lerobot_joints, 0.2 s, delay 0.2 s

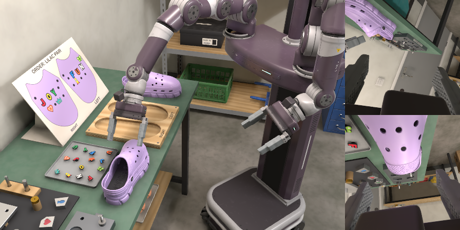R joints -9 73 -3 66 71 22 85, 696 -6 154, 50 44 -75, -66 75 -1, 94. L joints 44 0 66 108 -69 -54 -158, 398 277 224, 78 -30 -55, 22 95 -21, 94. Torso joints 796. Base. Camera 1048 849 903, -43 -69 -58, -84 54 -1
{"right_j1.pos": -9.3, "right_j2.pos": 73.0, "right_j3.pos": -3.5, "right_j4.pos": 65.6, "right_j5.pos": 70.8, "right_j6.pos": 21.7, "right_j7.pos": 85.3, "right_grip.pos": 100, "left_j1.pos": 43.6, "left_j2.pos": -0.4, "left_j3.pos": 66.1, "left_j4.pos": 107.7, "left_j5.pos": -68.7, "left_j6.pos": -54.4, "left_j7.pos": -158.2, "left_grip.pos": 100, "t1.pos": 795.8, "forward.pos": 0.0, "left.pos": 0.0, "turn_left.pos": 0.0}

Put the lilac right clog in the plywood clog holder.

{"right_j1.pos": -10.3, "right_j2.pos": 82.3, "right_j3.pos": -4.2, "right_j4.pos": 56.7, "right_j5.pos": 70.1, "right_j6.pos": 21.1, "right_j7.pos": 86.8, "right_grip.pos": 100, "left_j1.pos": 43.6, "left_j2.pos": -0.4, "left_j3.pos": 66.1, "left_j4.pos": 107.7, "left_j5.pos": -68.7, "left_j6.pos": -54.4, "left_j7.pos": -158.2, "left_grip.pos": 100, "t1.pos": 795.7, "forward.pos": 0.0, "left.pos": 0.0, "turn_left.pos": 0.0}
